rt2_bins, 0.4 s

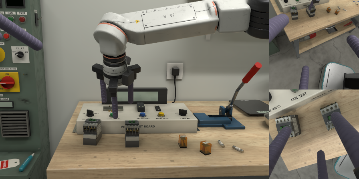R 669 -335 140, 23 -28 -93, -38 -91 19, 82. L 556 40 333, 13 -83 -54, -86 -36 35, 116. Camera 113 225 389, 63 -73 -24, -75 -66 2

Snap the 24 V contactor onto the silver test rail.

0 174 159 114 128 127 111 74 128 129 128 128 128 128 0
